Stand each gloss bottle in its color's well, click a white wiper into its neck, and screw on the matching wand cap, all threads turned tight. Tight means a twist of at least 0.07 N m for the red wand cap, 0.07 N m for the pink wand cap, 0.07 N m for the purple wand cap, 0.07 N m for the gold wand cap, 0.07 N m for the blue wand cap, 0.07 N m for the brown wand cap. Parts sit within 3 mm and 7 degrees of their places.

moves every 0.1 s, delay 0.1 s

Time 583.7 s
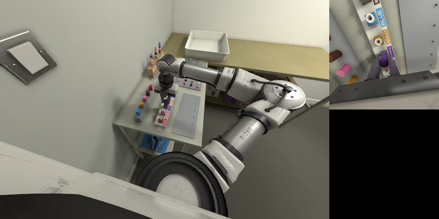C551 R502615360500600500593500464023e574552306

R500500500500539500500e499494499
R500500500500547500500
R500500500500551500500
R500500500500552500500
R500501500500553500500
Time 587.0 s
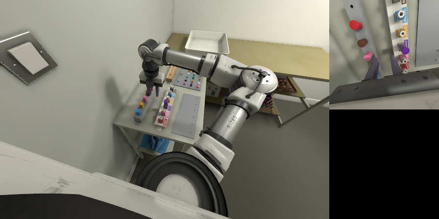C551 R484603366501600500598499482032e561549320

R475503507500446500500
R480506506501447500500
R484509505501451501500
R491511503500463501500
R496511501500476500500
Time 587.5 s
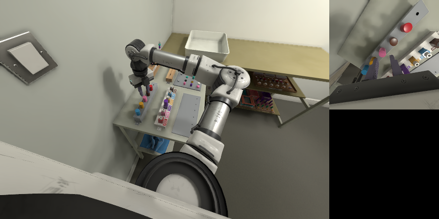C551 R472605369501600501573499569032e552555329

R499509500500489500500
R499506500
R500503500500500500500
hold
hold
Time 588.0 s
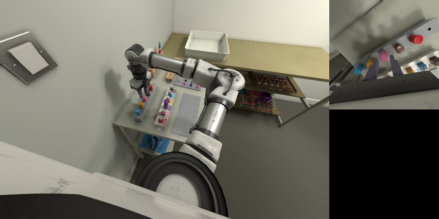C551 R471609370501600500556499583032e551558330

R500505500
R500511500
R500515500
R501515500e501512501
R501512500
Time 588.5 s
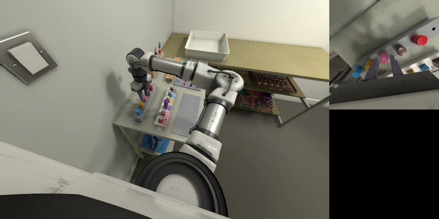C551 R471614370501600500556499583032e551559330

R500507500
hold
hold
R500500500500500500487
hold
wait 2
